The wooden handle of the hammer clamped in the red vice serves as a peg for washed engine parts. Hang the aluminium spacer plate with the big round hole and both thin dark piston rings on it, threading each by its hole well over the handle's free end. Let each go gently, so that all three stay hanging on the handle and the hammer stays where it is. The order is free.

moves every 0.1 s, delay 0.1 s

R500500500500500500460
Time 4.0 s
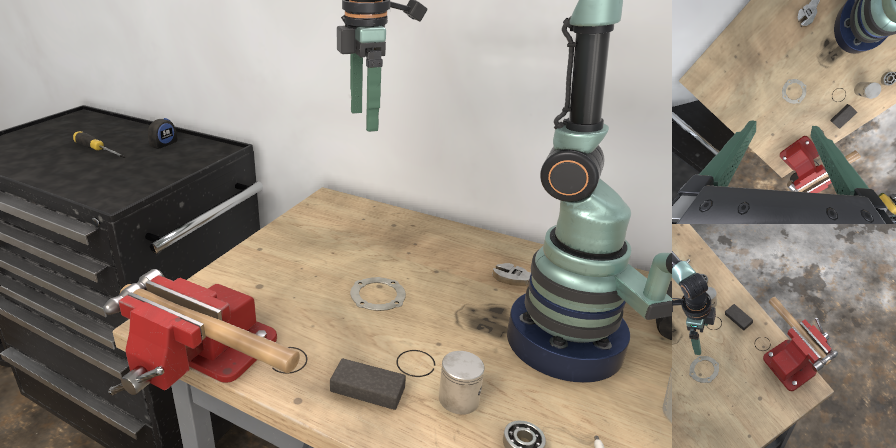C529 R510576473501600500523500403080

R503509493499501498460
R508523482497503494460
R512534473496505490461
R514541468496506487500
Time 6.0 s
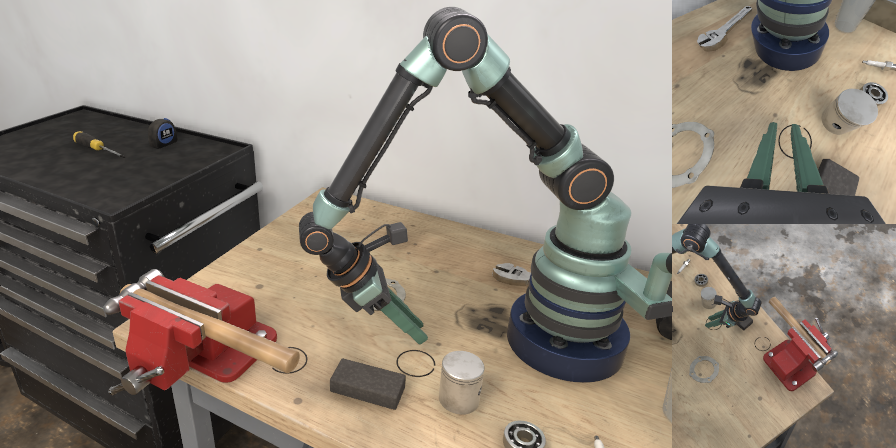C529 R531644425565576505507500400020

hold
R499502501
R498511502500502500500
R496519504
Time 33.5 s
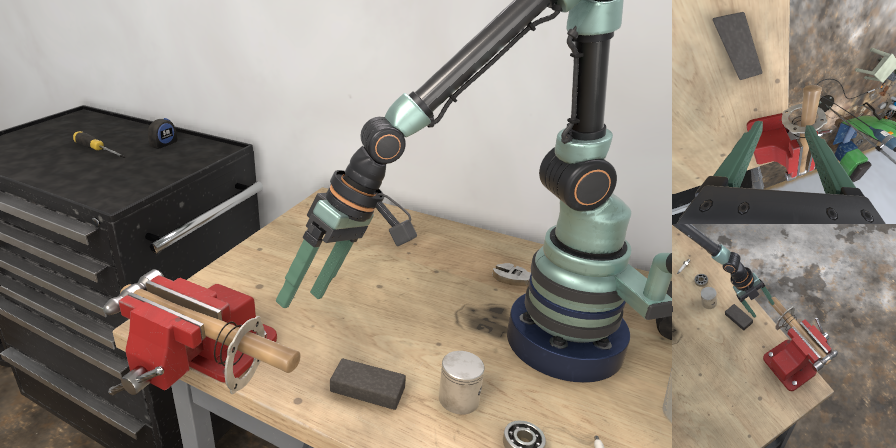C529 R485615410458591492442467426062

R501483500501500495500
hold
hold
R500500500
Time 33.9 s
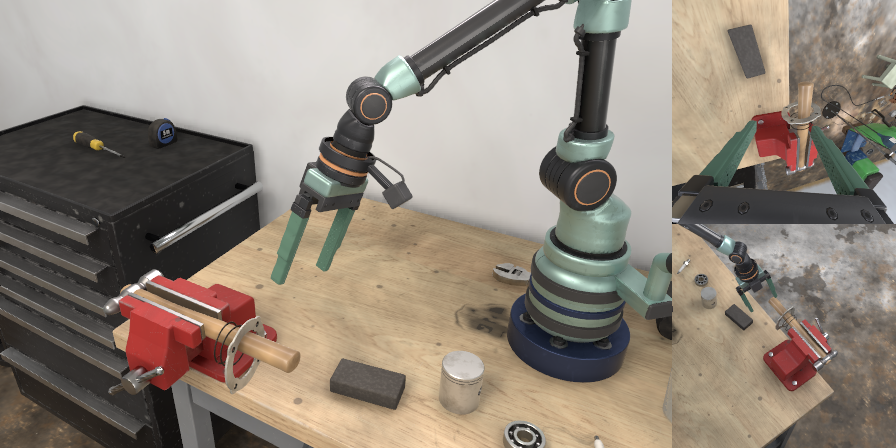C529 R486607410466594494439473426080

hold
hold
hold
hold
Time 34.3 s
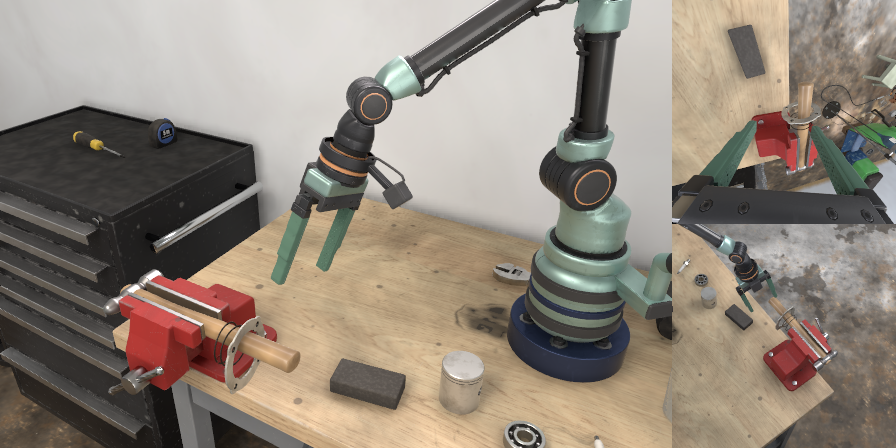C529 R486607410465594494439472426080

hold
hold
hold
hold
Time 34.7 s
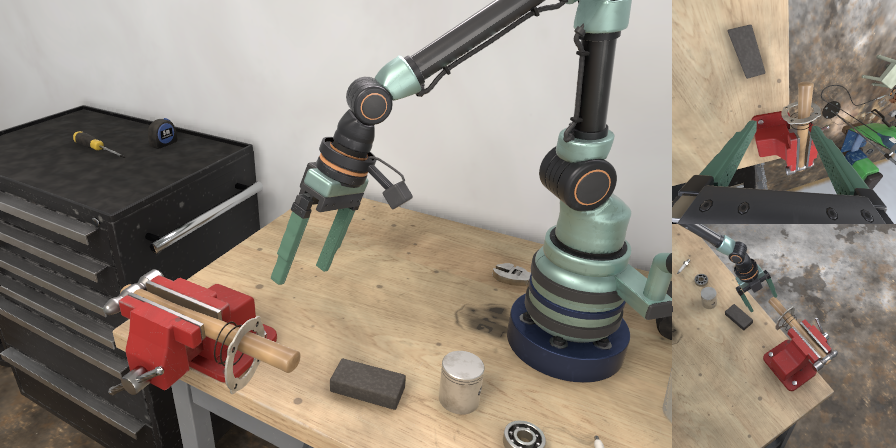C529 R486607410465594494439472426080

done
